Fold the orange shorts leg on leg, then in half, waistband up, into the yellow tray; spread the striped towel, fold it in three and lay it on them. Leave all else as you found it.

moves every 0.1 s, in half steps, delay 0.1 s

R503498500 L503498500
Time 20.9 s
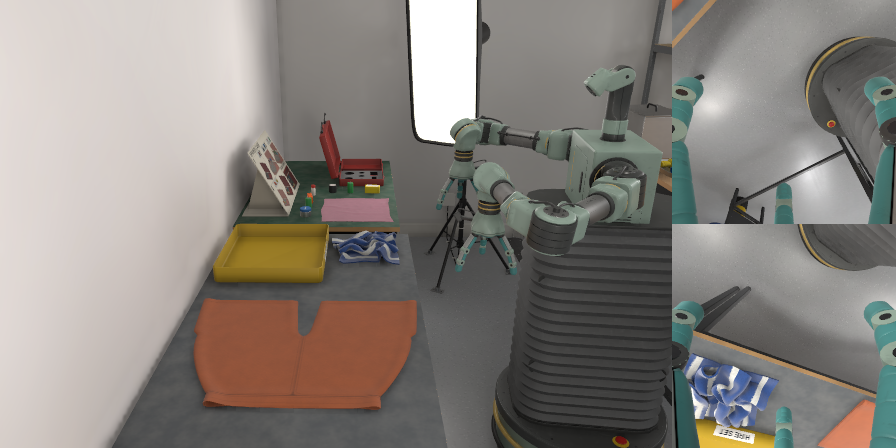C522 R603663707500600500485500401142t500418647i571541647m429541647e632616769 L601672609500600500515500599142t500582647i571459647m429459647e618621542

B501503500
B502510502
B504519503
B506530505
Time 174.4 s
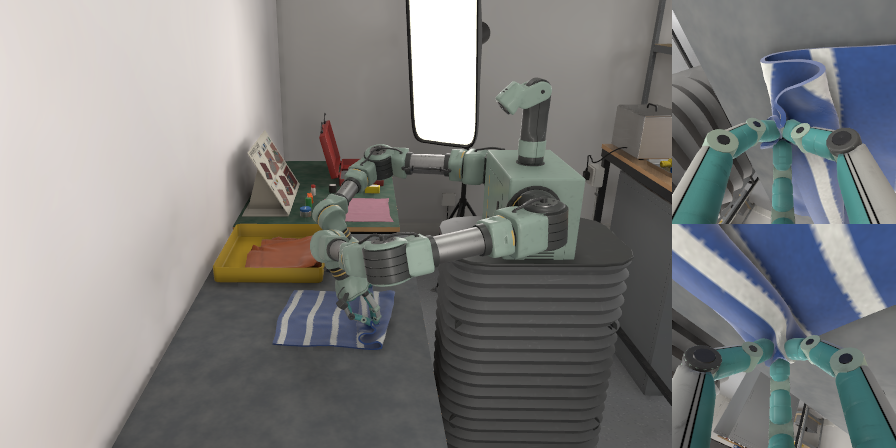C522 R520699635546589498481512598007t500482644i511502645m495498645e535621687 L521699580546589498413544478006t500506645i507492646m487491643e527629522

hold
hold
hold
R504490499500500503500 L504490499500500503500
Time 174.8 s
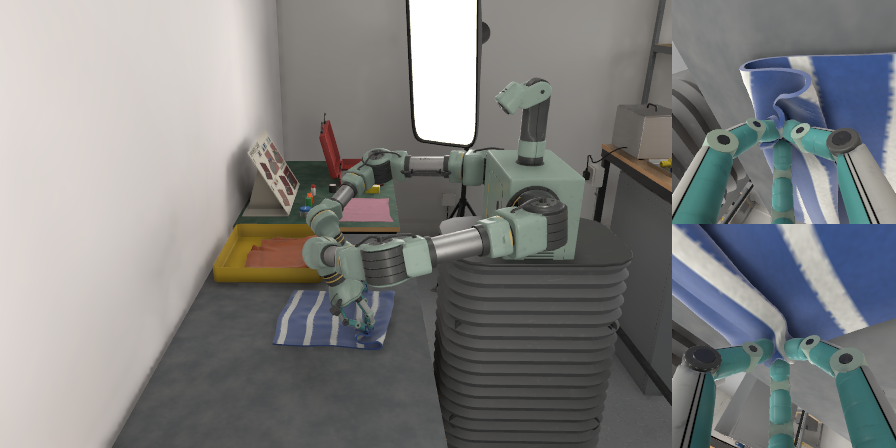C522 R518702635548588498482512598007t500482644i511502645m495498645e534623684 L518702580548588498414546478006t500506645i507492646m487491643e527630524

R507484496500500506500 L506482498500500506500
R512478495501500507500 L509474495501500507500
R516474494502500509500 L512470495499498508500
R517472496502500509500 L512470495499498508500
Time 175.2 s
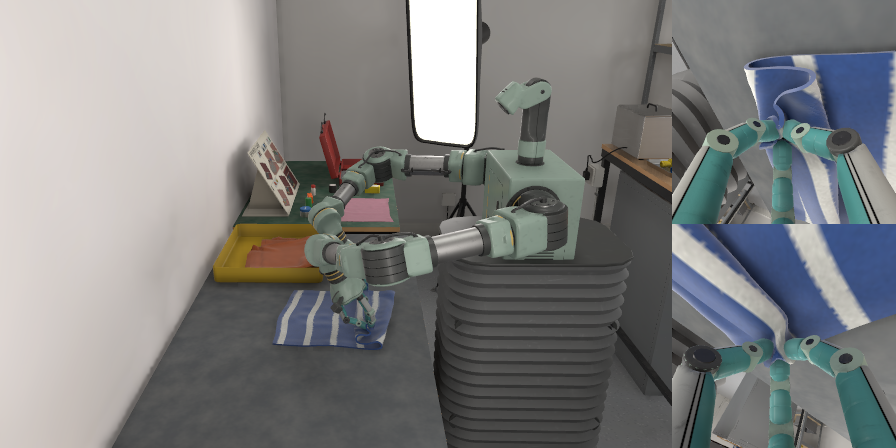C522 R518700634545589498481512597007t500482644i511502645m495498645e534621686 L518700580545589498413544478006t500506645i507492646m487491643e527629523

R519472494501500510500 L513468497501500510500
R520472496501500510500 L515468495501500510500
R523472493501500510500 L516468494501500510500
R526472493501500510500 L520468493501500510500
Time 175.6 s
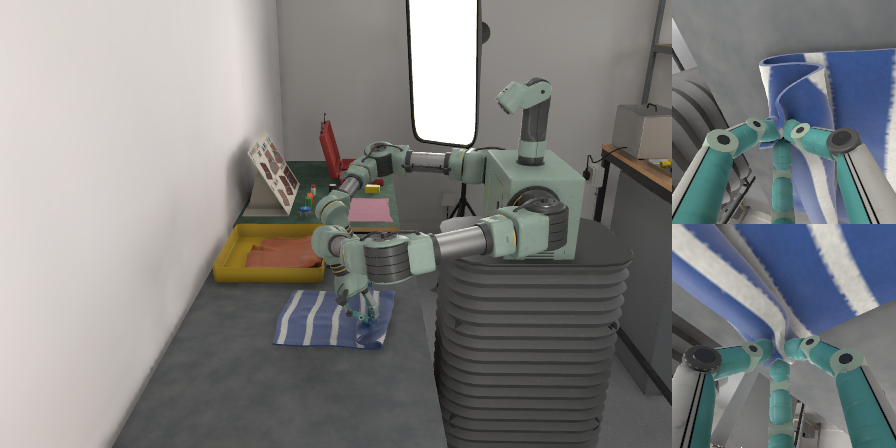C522 R521696633540592499480510598007t500482644i511502645m495498645e535618689 L520695579540592498411539478006t500506645i507492646m487491643e528626519

R528472492499500511500 L520468493501500510500
R529474494499500511500 L523470493502500511500
R532476494499500511500 L524472495500500513500
R534478494500500513500 L529474494500500513500
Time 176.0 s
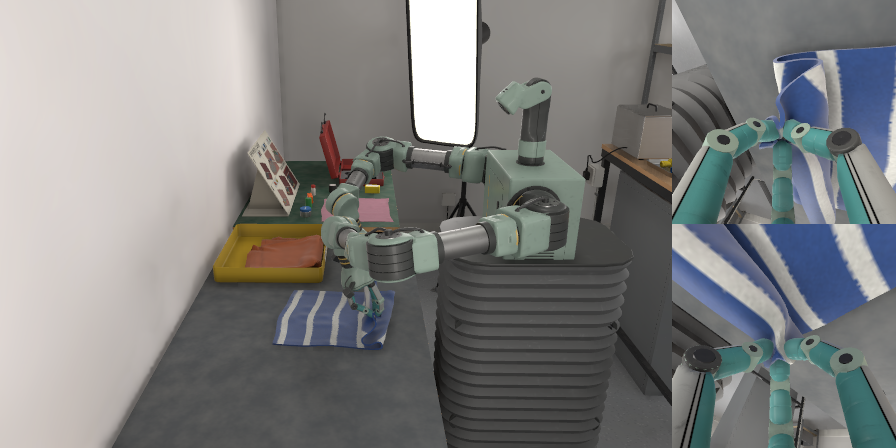C522 R525692632534594499480509598007t500482644i511502645m495498645e537615692 L523690578534594498408533478006t500506645i507492646m487491643e529622515

R539480493502500514500 L534474494500500513500
R547480494502500514500 L540476492500500513500
R553482491500500513500 L549476492502500514500
R560482490499500514500e508486512 L555478490500500516500
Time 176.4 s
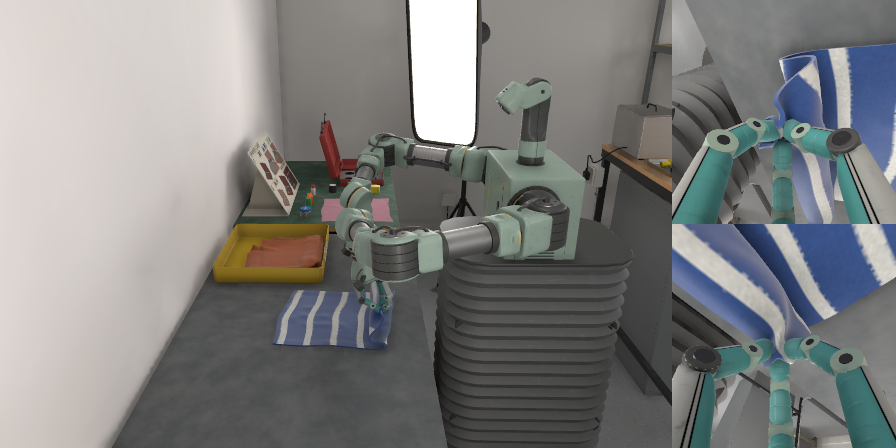C522 R531689631527596499479507598007t500482644i511502645m495498645e539613695 L528686577527596499406526478006t500506645i507492646m487491643e530620510

R562484492500500516500 L557478490500500516500
R560484493500500516500 L556480491500500516500t500479486i474519478
R556486494502500514500 L553482494502500514500
R544490493502500514500 L543486495502500514500
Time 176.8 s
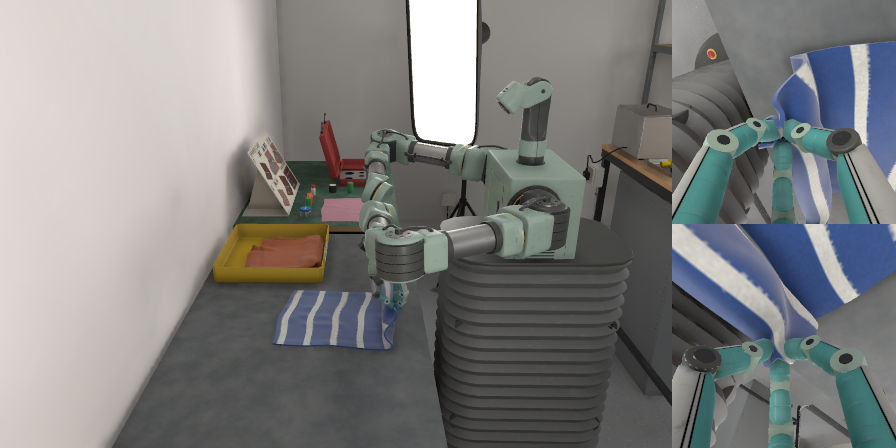C522 R540686630518598499479505598007t500482644i511502645m495498645e540610697 L537683575518598499404517478006t500506645i507492646m487491643e532618506

R533492495500500513500 L533490495500500513500
R516496497 L516494497500500506500
R500498500499500498500 L498500501499500498500
R481504503501502492500 L481506503498500491500
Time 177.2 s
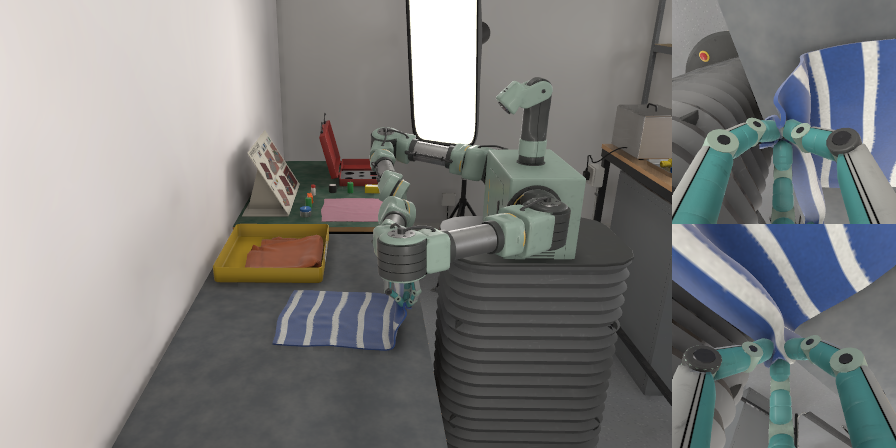C522 R546685629510599500478503598007t500482644i511502645m495498645e540609697 L542682575510599500403510478005t500506645i507492646m487491643e533618505

R469508503500502487500 L467510505500500487500
R457512505500500487500 L456514504500500487500
R451514505500500487500 L449518505500500487500
R447514506500500487500 L446522505500500487500
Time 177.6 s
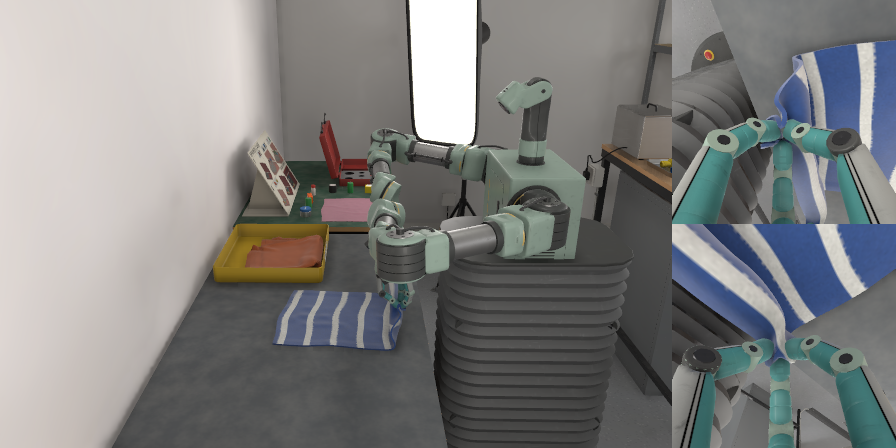C522 R542686629516599499479504598007t500482644i511502645m495498645e540610697 L538683575516599499404516478006t500506645i507492646m487491643e532619506

R447516506500500487500 L446522505500500487500
R450516506498500489500 L449522505500500487500
R454516505498500489500 L454520505500500487500
R460516506500500487500 L459520504499500490500
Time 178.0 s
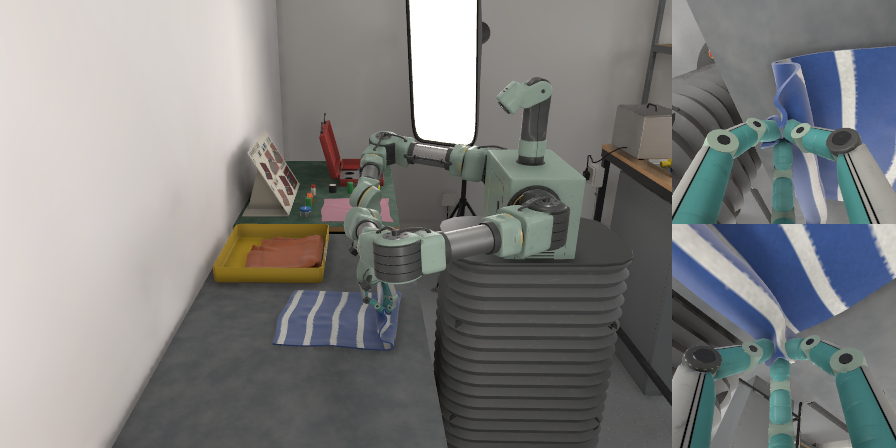C522 R533689630524597499480506598007t500482644i511502645m495498645e539612695 L528687576524597499405524478006t500506645i507492646m487491643e531620509

R464516504500500487500 L461520504499500490500
R467516505501500489500 L466520503499500490500
R470516502499500490500 L469520503500500487500
R470518502499500490500 L470520502500500487500
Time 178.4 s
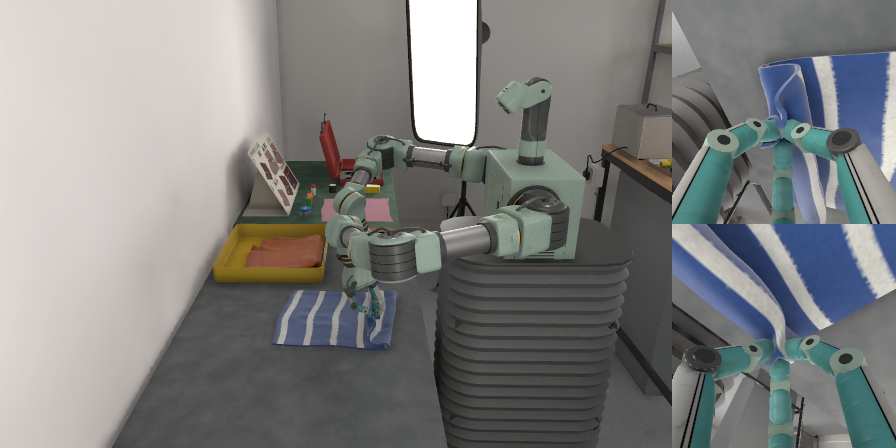C522 R526692631532595498480508598007t500482644i511502645m495498645e537614692 L521691577531595498407530478006t500506645i507492646m487491643e529622514

R473518502499500490500 L471520504499500490500
R474518504499500490500 L473520502501498492500
R476516502499500490500 L476520502499498493500
R479516503499500490500 L477520501499498490500
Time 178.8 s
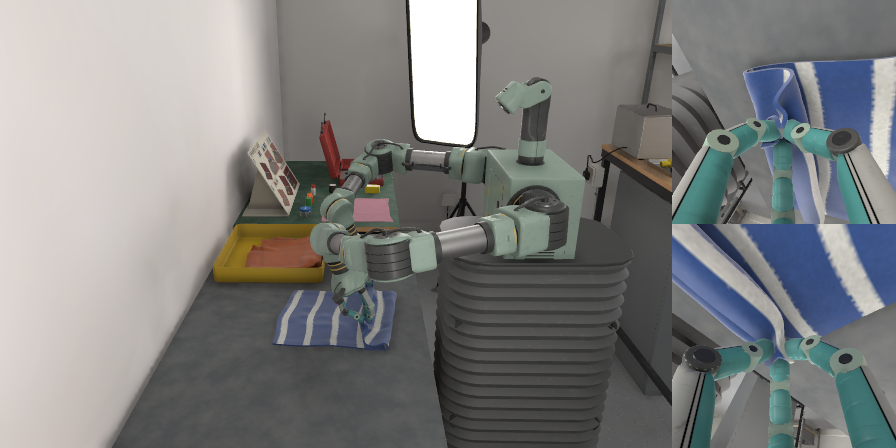C522 R521696631538593498481510598007t500482644i511502645m495498645e535617688 L516695577538593498409536478005t500506645i507492646m487491643e528624518

R480516501501500492500 L479520503498500491500
R483516502501500492500 L481518503499500493500
R483516502499500493500 L483516502499500493500
R484514503499500493500 L484516500500500494500
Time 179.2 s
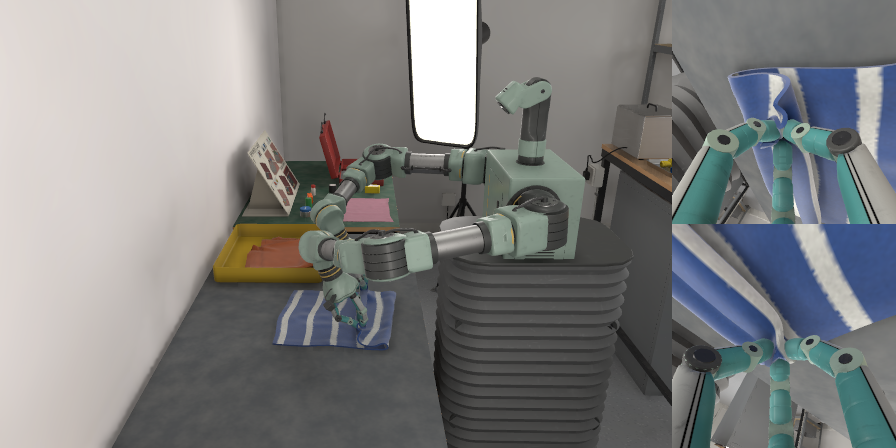C522 R517699632543590498481511598006t500482644i511502645m495498645e534620684 L512699578543590498412541478005t500506645i507492646m487491643e526626523

R486512502 L486514502500500494500
R493506501500500497500
R497502500 L497502500
hold
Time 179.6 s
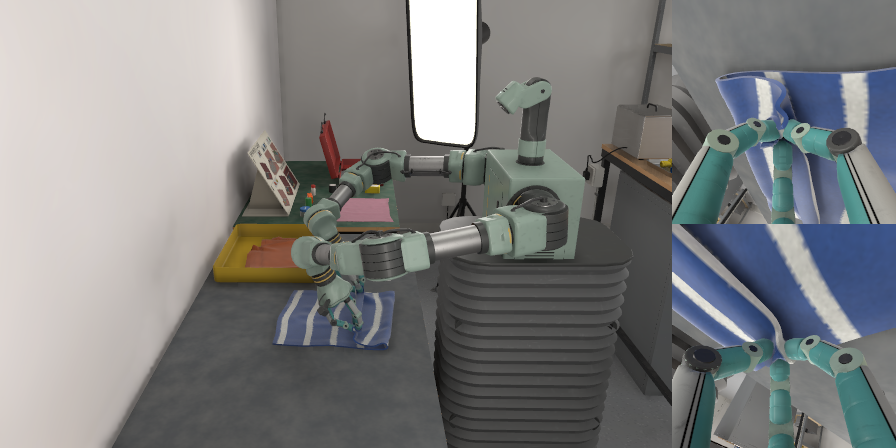C522 R514702632546589498482512598006t500482644i511502645m495498645e533622681 L510701578546589498413544478005t500506645i507493646m487491643e526628527

hold
hold
R503498500500500503500i474489481 L500498500500500503500t500480487
R501498502500500506500t500510495i483494489m516495487 L500498500500500506500t500490493i484513487m510507494
R500496500501500510500t500496500i502505498m494508498 L500498500501500510500t500511499i505501497m496499500
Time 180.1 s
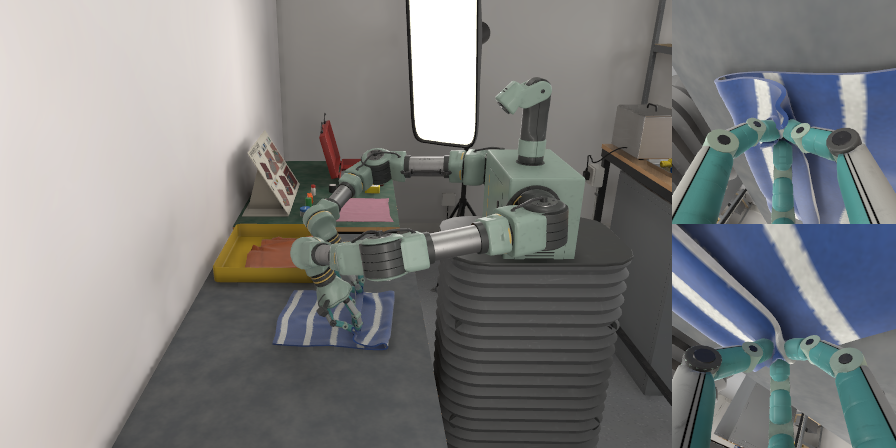C522 R514702632546589498482512598006t500482644i511502645m495498645e532622681 L509702578546589498413544478005t500506645i507493646m487491643e526628527

R498496501500500513500t500486503i516513502m478517502 L500498500500500513500t500525501i520492501m486493504
R500496500500500516500t500484503i518513502m476518502 L500498497502500514500t500525501i522489501m484491504
R500498503502500517500i517511502m480514502 L499498498500500516500i518490502
R498498501502500517500t500496500i507505501m492505500 L499498498500500518500t500506501i508496501m495497501
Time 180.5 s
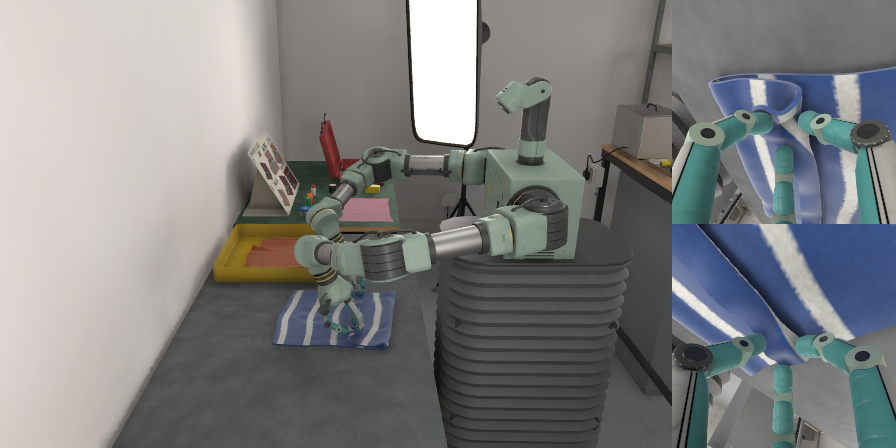C522 R514702632540592498481510598036t500470646i522512646m479512646e533621683 L509702578540592498410538478037t500528646i521488646m476486646e526628525

R498498501500500518500i502501500m498501500 L499496498500500518500i502499500
R498498501500500518500t500501500 L499496498500500518500t500499500
R498498501500500518500i499499500 L499496498502500517500
R498496501502500517500 L498498501502500517500
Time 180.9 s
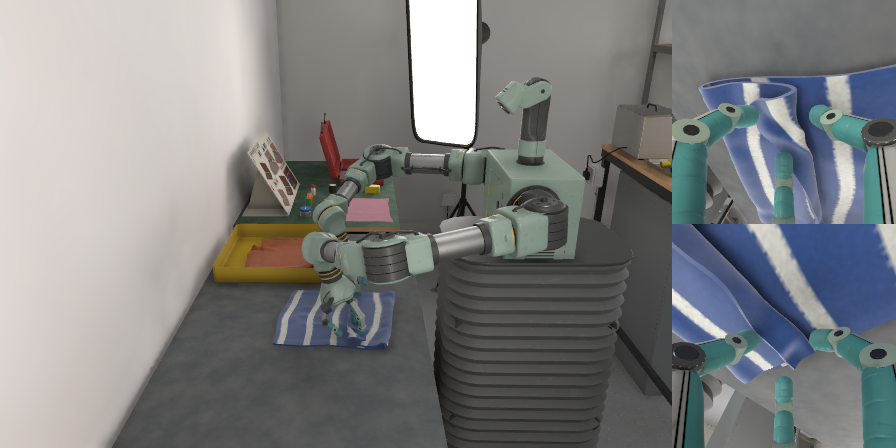C522 R513702632530595498480508598051t500467646i529517646m471517646e534620686 L508702578530595498407529478051t500534647i529483646m471483647e527627521

R500496500500500516500 L500498500502500514500
R500496500500498513500 L500498500502500514500
R501498502499500511500 L500498500502500511500
R501498502501500507500
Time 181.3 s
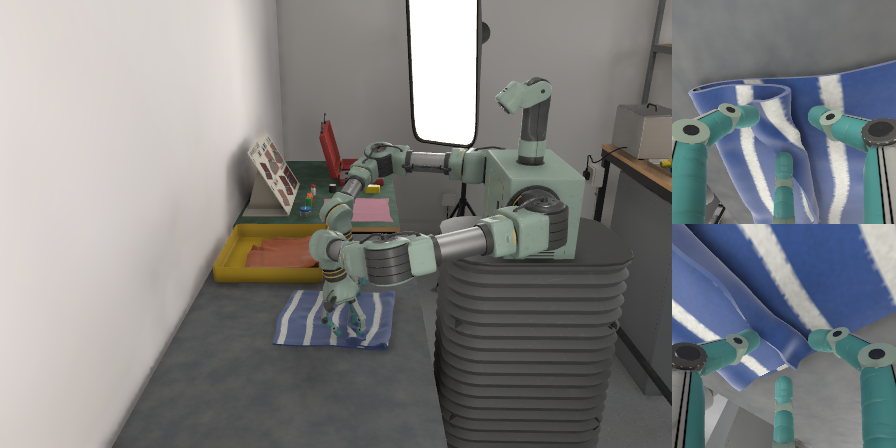C522 R512702633521598499479506598050t500467647i529516646m471517646e535619689 L507702578521598499405520478050t500533646i529484646m471483647e528627518

L502498499500500503500
hold
R502498499
hold
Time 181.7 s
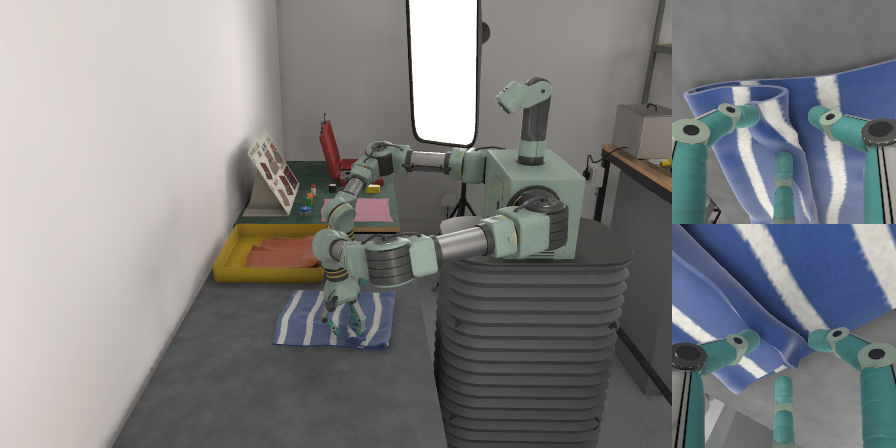C522 R512702633518598499479505598050t500467647i529516646m471517646e536618689 L507702578518598499404518478050t500533646i529484646m471483647e528627517

hold
R494500502500500506500 L493498501500500506500
R486502502499500511500 L486502502499500511500
R477506504502500517500 L476504502502502517500
R471506504501500520500 L471506504501502520500
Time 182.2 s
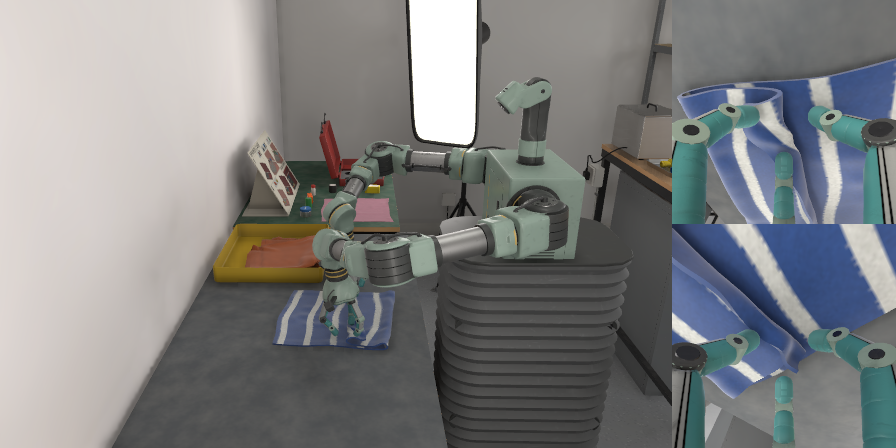C522 R510702633514599499479504598050t500467647i529516646m471517646e536619690 L505703578515599499403514478050t500533646i529484646m471483647e528627518

R467506505501500520500 L464504502501500520500
R461502504500500516500 L459502501502500517500
R456502504501500510500 L453500501
R450500503501500507500 L447500503501500507500
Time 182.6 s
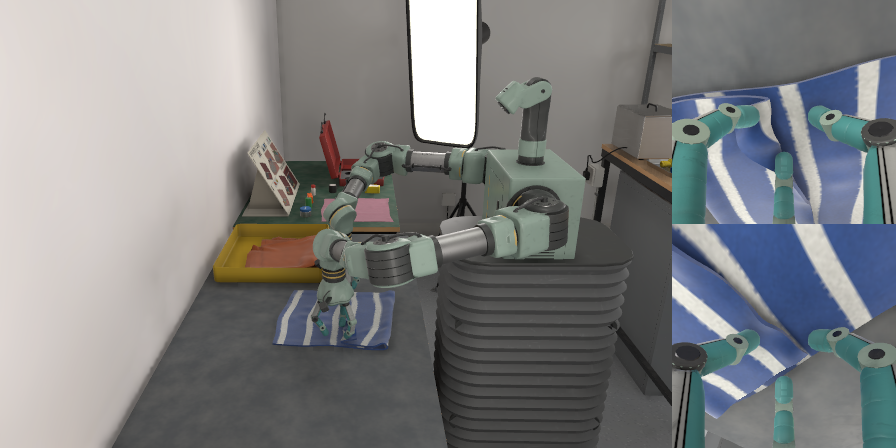C522 R504704634504600500479501598050t500467647i529516646m471517646e536619690 L498704578504600500402504479050t500533646i529484646m471483647e528627518

R447500503 L442500503500500506500
R446498505500500506500 L440500504
R446496505500504506500 L442498503500496506500
R447494506501510504500 L443496502501488504500
